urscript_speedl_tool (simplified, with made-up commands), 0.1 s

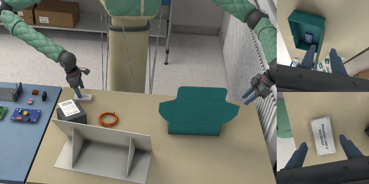R -265 1244 1522, 26 97 0, -2 0 -100, 76. L 537 1039 1252, -50 87 4, -2 3 -100, 34. Base. Camera 2147, 3 63 78, 100 -4 0

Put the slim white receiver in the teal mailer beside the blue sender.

right: speedl(in_tool([0.003, 0.003, 0.060, 0.00, 0.00, 0.00]), a=5)
right: rq_move(78)
left: speedl(in_tool([0.000, 0.000, 0.000, 0.00, 0.00, 0.00]), a=5)
left: rq_move(177)
set_base([0.000, 0.000, 0.00])
